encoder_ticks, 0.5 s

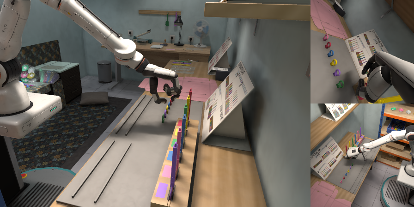R joints -13 22 107 -53 -1 30, 748 158 921, 32 -15 -93, 83 52 20, 7, tips 24 47 155, 25 88 157, 9 62 105, -14 57 94, -30 56 84. Torso joints 472. Base. Camera 864 -710 1315, -19 89 -42, 98 22 3
1903,2299,3267,1445,2031,2394,7,24,47,155,25,88,157,9,62,105,-14,57,94,-30,56,84,472,0,0,2048

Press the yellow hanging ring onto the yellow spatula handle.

1858,2320,3229,1549,2138,2373,7,24,46,155,25,87,157,9,62,105,-14,58,93,-30,55,85,472,0,0,2048
